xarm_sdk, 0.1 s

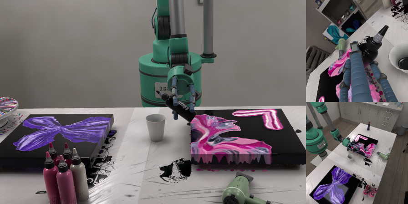R 762 90 143, 95 4 -31, 4 -100 0, 60. Camera 1948 148 640, -92 -12 -37, -11 99 -6
arm.set_servo_cartesian([762.1, 90.3, 142.7, -179.9, -72.0, 2.2])
arm.set_gripper_position(397)

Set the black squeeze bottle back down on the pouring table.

arm.set_servo_cartesian([775.4, 79.1, 169.1, -210.2, -68.6, 31.7])
arm.set_gripper_position(349)
